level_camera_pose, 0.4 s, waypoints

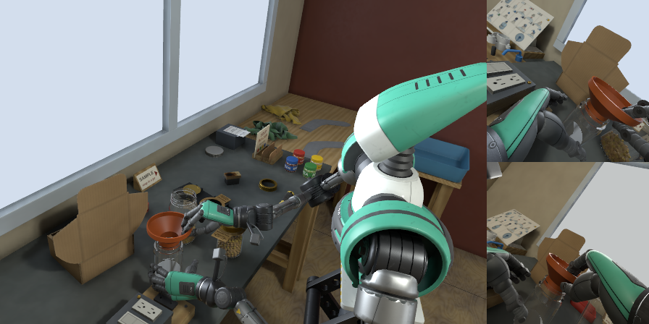R -80 705 835, -73 68 -6, -68 -73 1, 0, tips 15 38 124, 24 51 125, 5 52 125, -10 43 56, -22 42 51. L -104 774 770, -27 37 89, 96 -1 29, 96, tips 15 12 123, 21 -106 124, 4 -106 125, -13 -107 122, -28 -104 102. Base. Camera 862, 5 49 87, 99 -11 0
R480676459427568494432427501000t500500500i500500500m500500500r500500500l500500500 L474693442473537589596499529096t500500500i500500500m500500500r500500500l500500500 B500500500

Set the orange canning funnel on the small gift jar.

R480677459427568494432427500000t503517494i498493497m500493496l501499501 L474693442473537589596499530096 B500501500
